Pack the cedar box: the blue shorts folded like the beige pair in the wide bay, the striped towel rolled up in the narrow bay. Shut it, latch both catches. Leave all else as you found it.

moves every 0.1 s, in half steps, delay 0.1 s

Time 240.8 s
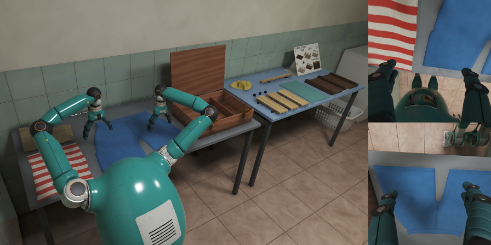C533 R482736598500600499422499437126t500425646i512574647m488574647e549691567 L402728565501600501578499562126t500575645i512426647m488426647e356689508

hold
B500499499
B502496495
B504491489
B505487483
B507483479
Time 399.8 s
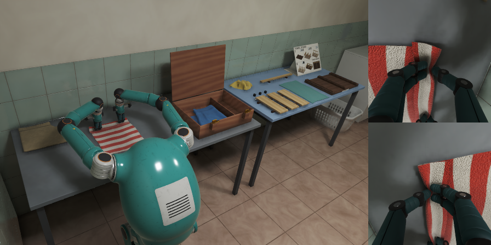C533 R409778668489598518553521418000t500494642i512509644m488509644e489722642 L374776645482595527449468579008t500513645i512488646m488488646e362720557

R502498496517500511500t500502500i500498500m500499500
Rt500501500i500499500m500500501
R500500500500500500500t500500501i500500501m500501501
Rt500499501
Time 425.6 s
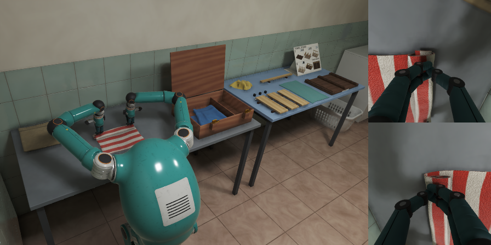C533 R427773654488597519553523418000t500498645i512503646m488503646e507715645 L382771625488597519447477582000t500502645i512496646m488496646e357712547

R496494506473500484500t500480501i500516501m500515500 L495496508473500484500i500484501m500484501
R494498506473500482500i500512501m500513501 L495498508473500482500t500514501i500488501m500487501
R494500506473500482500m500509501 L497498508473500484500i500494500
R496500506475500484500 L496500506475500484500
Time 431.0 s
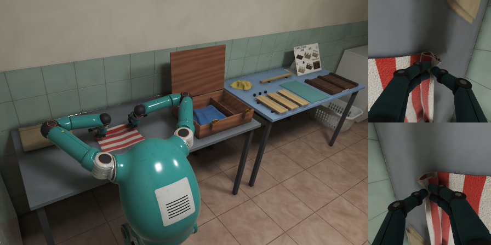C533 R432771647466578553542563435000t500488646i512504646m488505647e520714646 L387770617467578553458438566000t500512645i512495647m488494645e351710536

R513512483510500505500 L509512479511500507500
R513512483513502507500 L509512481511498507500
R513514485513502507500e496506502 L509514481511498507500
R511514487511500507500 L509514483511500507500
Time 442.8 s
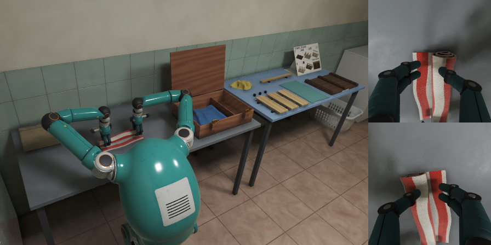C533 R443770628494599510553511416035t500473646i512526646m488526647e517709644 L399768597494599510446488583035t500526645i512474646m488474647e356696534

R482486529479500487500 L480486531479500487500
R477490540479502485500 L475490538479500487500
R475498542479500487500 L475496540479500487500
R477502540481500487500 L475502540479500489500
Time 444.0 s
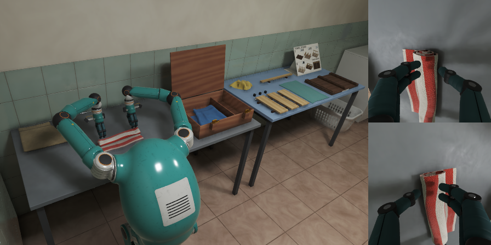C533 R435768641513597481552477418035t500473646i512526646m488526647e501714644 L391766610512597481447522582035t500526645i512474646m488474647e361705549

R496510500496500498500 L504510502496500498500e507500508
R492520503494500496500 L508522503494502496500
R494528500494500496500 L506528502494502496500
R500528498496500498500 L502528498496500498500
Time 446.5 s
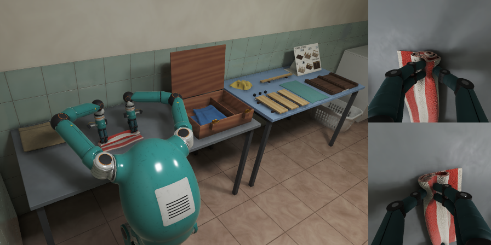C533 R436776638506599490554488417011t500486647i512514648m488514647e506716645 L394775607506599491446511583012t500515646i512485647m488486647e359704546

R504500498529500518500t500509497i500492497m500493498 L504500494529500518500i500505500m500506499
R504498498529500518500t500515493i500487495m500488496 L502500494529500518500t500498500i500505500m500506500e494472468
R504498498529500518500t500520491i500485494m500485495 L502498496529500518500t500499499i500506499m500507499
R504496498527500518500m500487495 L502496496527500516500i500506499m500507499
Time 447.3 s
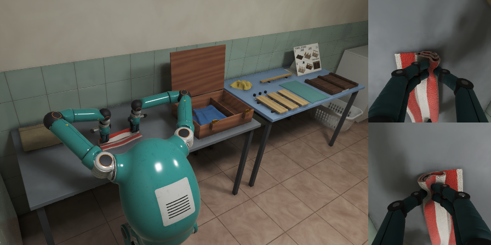C533 R436774637482595527552533421006t500487646i512510647m488510646e517710644 L395772606482595527449468580007t500517647i512493648m488493648e357696536

Lt500496499i500507499
Lt500491497i500506497m500507497
Lt500484494i500510495m500511494
Ri500487495 Lt500478491i500514493m500515492
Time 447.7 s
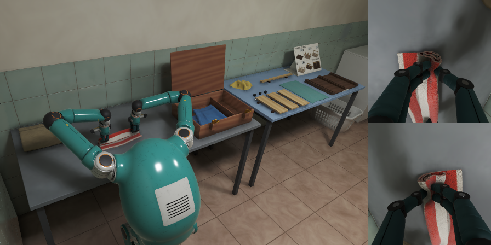C533 R436774637482594527552533421006t500487646i512510647m488510646e517710644 L395772606482595527449467579004t500517647i512496647m488495648e357696536

R502496500502500502500t500520490i500486494m500487494 L502498498502500500500t500477490i500514493m500516492
R504490498504502504500 L502494496506500504500
R506488496506502504500 L502490494508500505500
R506488494508500503500m500488495 L501488492508498505500
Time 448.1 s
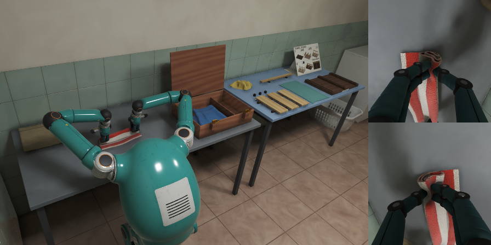C533 R437772637480593530550536421005t500487646i512510646m488510646e518709644 L395771605480593531450464578002t500515647i512496647m488495648e357695535

R506488494508500505500 L503488492508500503500
R507490491508500505500 L503488490506500504500
R509492489508500503500 L505490488506500506500i500514493e496502494
R511494487508500503500 L507494485508500505500e494506494
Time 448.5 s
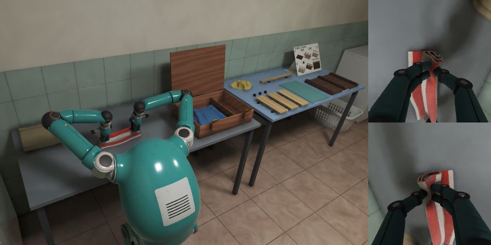C533 R439770635477590536549543424005t500487646i512510646m488510646e520708644 L396768603477591536451457576002t500515647i512496647m488495648e357694533

R511498487506500506500 L507498483508500505500e496506496
R511502485506500506500 L509502483506500504500e500500498
R513506483506500504500 L511504483506500504500
R513508483506500502500 L511506481506498504500
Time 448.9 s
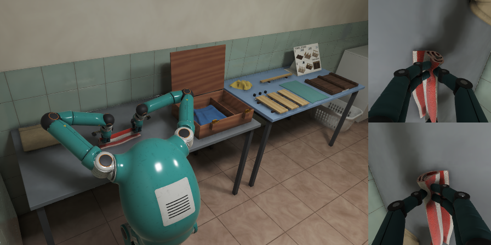C533 R441770631474588540548548427005t500487646i512509646m488510646e521707643 L398768600474588541452452574002t500515647i512496647m488495648e356695532

R511508483504500502500 L511508481504498504500
R511510483504500504500 L511510481504500504500
R511512483 L511512481
R511512483504502502500 L511512483504500502500
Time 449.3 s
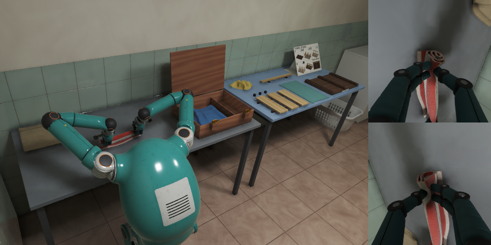C533 R443772628472586543547552428005t500487646i512509646m488510646e521708644 L401771596472586544453448572002t500515647i512496647m488495648e357695534

R509512483 L509512485
R509514485 L509512485
R507512489 L507510487
R505508492 L505508492
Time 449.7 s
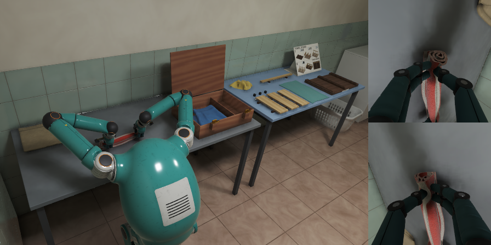C533 R445774625472585545546553429005t500487646i512509646m488510646e519709644 L403773593472585545454447571002t500515647i512496647m488495648e357696535

hold
hold
R502500498496500498500 L500498498494500498500
R504498494490498495500t500512494i500494498m500495498e508490495 L502496498488500495500t500484492i500509495m500511494
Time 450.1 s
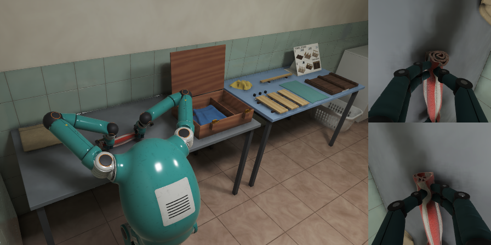C533 R446775624472586544546552428005t500487646i512509646m488510646e519709644 L403773592472586543453449572002t500515647i512496647m488495648e357696535

R504496494485498491500t500488500i500517502m500517502 L504494496485500491500t500497496i500495498m500496497
R504496494481500489500t500470501i500532502m500532502 L504496494483500489500t500509499i500482500m500483499
R503496492479500487500t500463500i500538500m500538500 L503496492481500487500t500512499i500479500m500480499e499494488
R504496494481500487500t500466498i500532498m500530499 L506496494481500487500t500514501i500480501m500481500
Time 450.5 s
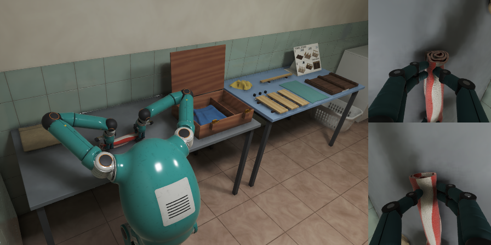C533 R447774622479593532550538422053t500464647i512534649m488535648e521707643 L404773591479593532450462578020t500520645i512483646m488483646e357695533

R506496494483500489500t500482498i500518498 L504494494481500489500t500507500i500490500m500490500
R506496494483500489500t500493499 L504496494483500491500t500502500i500497500m500497500
R504494496485500491500 L502494496485500491500i500501500
R502492496487500493500 L502492498487500493500
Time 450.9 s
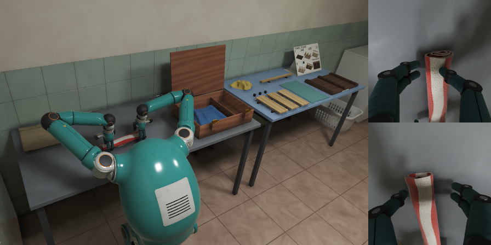C533 R448773620487597520553524419088t500447646i512552647m488552647e521707643 L405771589487597520447476582037t500527645i512474647m488474646e356695532

R502490498489500493500 L502490498489500493500
R502486498489500493500 L502486498489500493500
R500482500489500493500 L498482500487500493500
R496478504489500493500 L496478504487500493500
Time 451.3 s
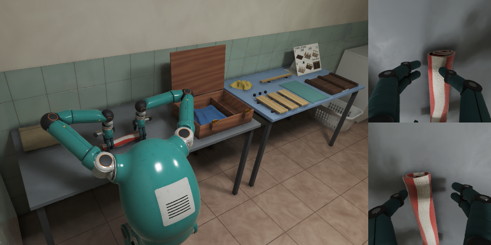C533 R448770620492599512554514417088t500447646i512552647m488552647e521707643 L406768589492599511446486583036t500527645i512474647m488474646e356695532

R491472509489500493500 L482472507490500495500
R483470509492500495500 L466464506492500495500
R476472506492500495500e476488496 L457458493494500496500
R470476500492498495500e468486494 L452456477496498498500
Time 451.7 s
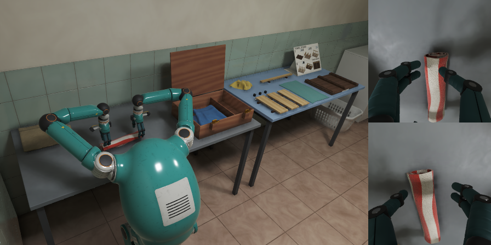C533 R445764621497600504554505416088t500447646i512552647m488552647e517705643 L399761589497600505446494584036t500527645i512474647m488474646e354695528

R466482494 L450450467496500498500
R461486491498498498500 L445446464496500498500e480510445
R457488489496496498500 L447444462496500498500
R455492487496496498500 L453444461496500498500
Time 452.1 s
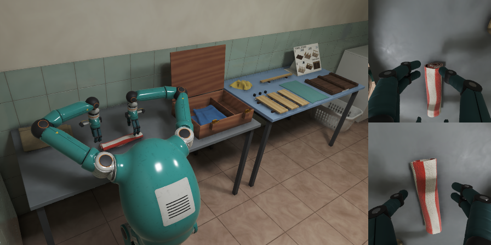C533 R436760619499600501557501418088t500447646i512552647m488552647e508703641 L388749581499600502446497584036t500527645i512474647m488474646e350696515

R457496487498498498500 L459444463496500498500
R459500489500498500500 L467446464496500498500
R461502489500498500500 L476448470
R465504490500498500500 L482454475
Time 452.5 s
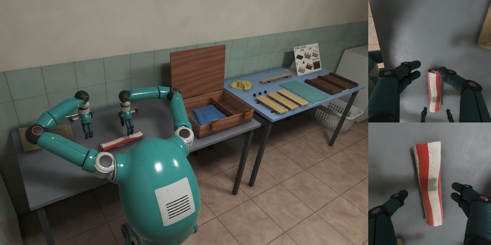C533 R427760617500600500558500418088t500447646i512552647m488552647e498704639 L381737573500600501446500584036t500527645i512474647m488474646e350696506

R471506492500496500500 L489462481
R478506494e481498493 L495472486
R484506495 L497480490
R488506499 L500484494
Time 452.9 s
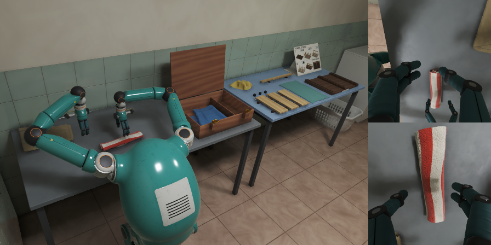C533 R422761615500600500559500420088t500447646i512552647m488552647e493704638 L379730569500600500446500584036t500527645i512474647m488474646e350695504

R492508501 L500490498498498500500
R496506500 L500496500e499504508
L500498500e496506506
hold
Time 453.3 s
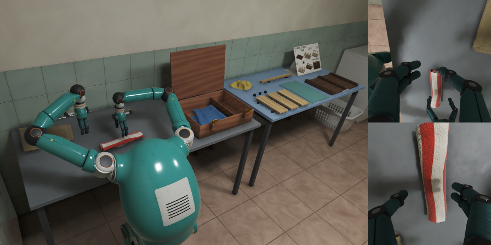C533 R421762615500600500559500419088t500447646i512552647m488552647e492705638 L379729569500600499445500584036t500527645i512474647m488474646e350696505

hold
hold
R504514494500498502500
R507528487
R507536485500496500500
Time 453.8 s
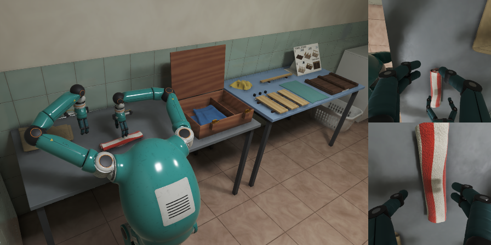C533 R421765614500600500560500420088t500447646i512552647m488552647e492706638 L379728569500600500445500584036t500527645i512474647m488474646e350696505

R505540488
R501544492500498500500
R500542496e498514504
R502540498
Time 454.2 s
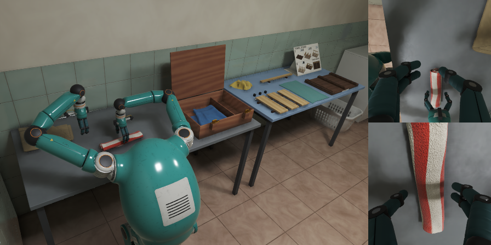C533 R422774612500600500561500421088t500447646i512552647m488552647e491710639 L379728569500600500445500584036t500527645i512474647m488474646e350696505

R500534500
R500520500
hold
R500500500
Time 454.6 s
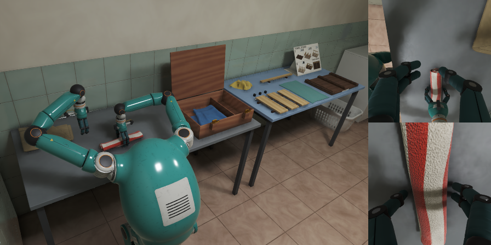C533 R423779612500600500561500421088t500447646i512552647m488552647e491712640 L379728569500600500445500584036t500527645i512474647m488474646e350696505

hold
Rt500506500i500496500m500496500
Rt500514500i500488500m500489500
Rt500513500i500488500m500488500
Rt500508500i500488500m500488500
Rt500503500i500488500m500488500
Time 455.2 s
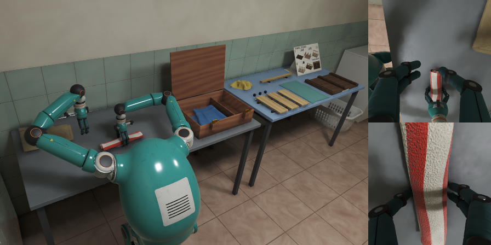C533 R422779612500600500561500421066t500459646i512542647m488542647e491712640 L379728569500600500445500584036t500527645i512474647m488474646e350696505

Rt500502500i500488500m500488500
Rt500508500i500488500m500488500
Rt500512500i500488500m500488500
Rt500512500i500488500m500488500
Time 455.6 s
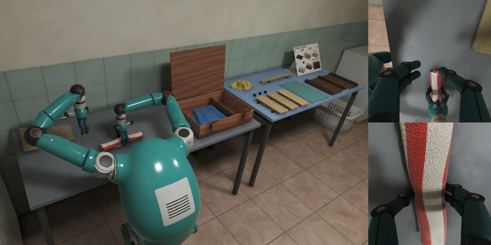C533 R422779612500600500561500421049t500463646i512529647m488529647e491712640 L379728569500600500445500584036t500527645i512474647m488474646e350696505

Rt500512500i500495500m500494500
Ri500495500m500495500
Rt500504499i500496499m500496499
Rt500506498i500492498m500492498
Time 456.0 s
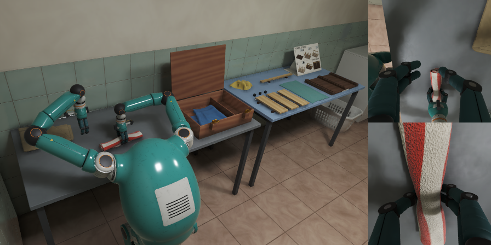C533 R422779612500600500561500421029t500475646i512522647m488521647e491712640 L379728569500600500445500584036t500527645i512474647m488474646e350696505

Rt500509497i500491498m500490498
Ri500492498m500492498
Rm500494498
Ri500495499
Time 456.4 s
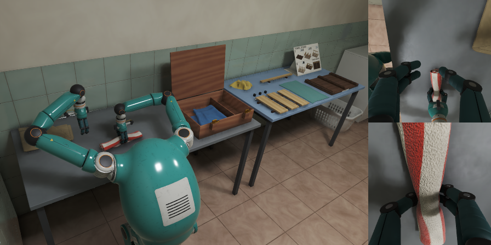C533 R422779612500600500561500421019t500480644i512516646m488515646e491712640 L379728569500600500445500584036t500527645i512474647m488474646e350696505

Rt500504499i500496499m500496499
Rt500502500i500497500m500498500
Rt500501500i500498500m500499500
Rt500500501i500499500
Rm500499500
Rt500500501
hold
Ri500499500m500499500
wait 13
Rt500504498i500497499m500497499
Ri500496499
hold
Rt500503499
hold
hold
hold
hold
R500496500
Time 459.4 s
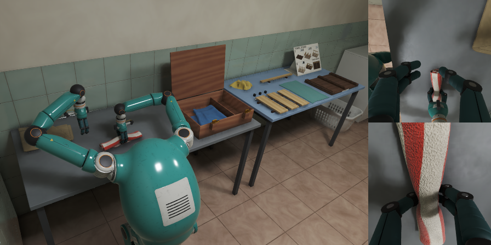C533 R422779612500600500561500421017t500480645i512514646m488514646e491712640 L379728569500600500445500584036t500527645i512474647m488474646e350696505

R500490500
R500484500
R500478500
R500474500
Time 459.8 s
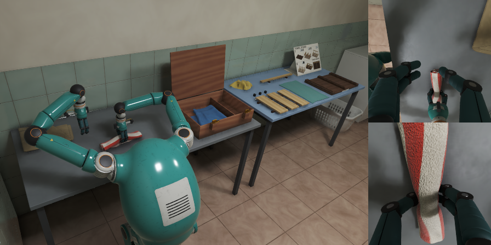C533 R423776611500600500561500421017t500480645i512514646m488514646e491711640 L379728569500600500445500584036t500527645i512474647m488474646e350696505

R500470500
R500470500
R498470500
R500470500e499480492
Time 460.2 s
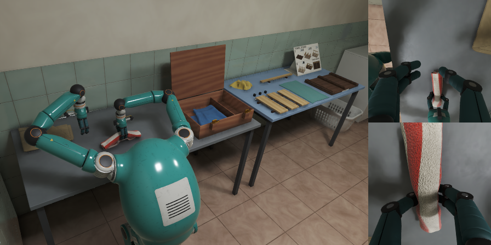C533 R422770612500600500561500421017t500480645i512514646m488514646e492708639 L379728569500600500445500584036t500527645i512474647m488474646e350696505

R500470500
R500470500
R500470500
R500472500
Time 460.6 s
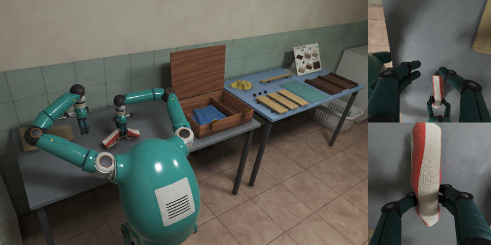C533 R422763612500600500561500421017t500480645i512514646m488514646e493704638 L379728569500600500445500584036t500527645i512474647m488474646e350696505

R500476500
R500482500
R500488500
hold
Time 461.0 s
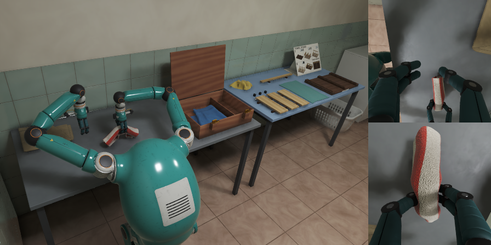C533 R422759612500600500562500421017t500480645i512514646m488514646e493703637 L379728569500600500445500584036t500527645i512474647m488474646e350696505

hold
hold
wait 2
R500488500500502500500
R502478500500504500500
